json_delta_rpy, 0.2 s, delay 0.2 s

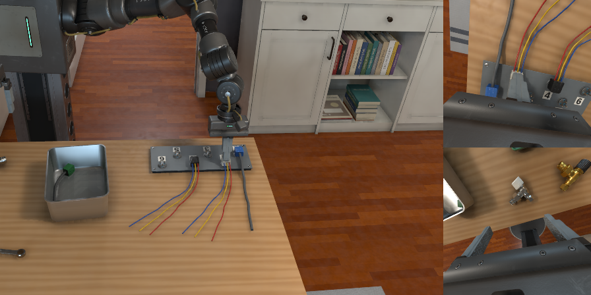R 454 38 183, 0 0 -100, 0 -100 0, 110. L 466 692 48, 17 2 -99, 9 -100 -1, 0. Camera 1600 542 913, -80 9 -59, 6 100 8

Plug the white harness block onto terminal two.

{"left": {"position": {"x": -2.5, "y": -12.0, "z": 33.9}, "rotation": {"roll": 0.1, "pitch": -0.1, "yaw": 0.0}, "grip": 0.36}}
